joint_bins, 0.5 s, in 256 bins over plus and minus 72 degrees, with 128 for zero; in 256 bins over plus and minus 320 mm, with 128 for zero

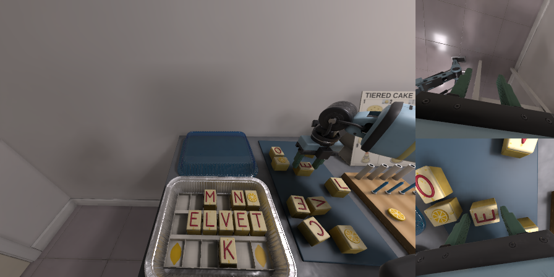R joints 127 71 -98 100 -89 86 -136, 495 -438 54, 0 -1 -100, -26 -97 0, 61. L joints 123 85 -72 131 103 -104 -54, 354 382 159, 1 -1 -100, 98 -19 1, 50. Torso joints 341. Base. Head -10 38. Camera 221 -16 454, 77 -14 -62, -18 -98 0

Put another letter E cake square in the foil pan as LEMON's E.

127 128 127 128 128 126 128 125 128 128 128 128 128 128 128 115 128 128 128 128 128 128
